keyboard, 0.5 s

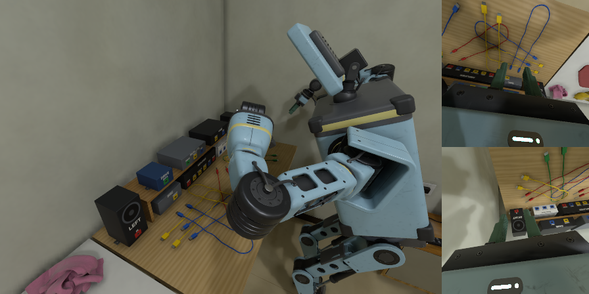R 452 436 1263, -52 84 17, -31 0 -95, 33. L 51 411 595, -18 98 10, -45 1 -89, 33. Base. Camera 706, -1 48 88, 100 1 0

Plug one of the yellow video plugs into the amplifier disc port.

R> a90 f63 s17 i1 e4 j1 L> a78 f69 s55 i6 j10
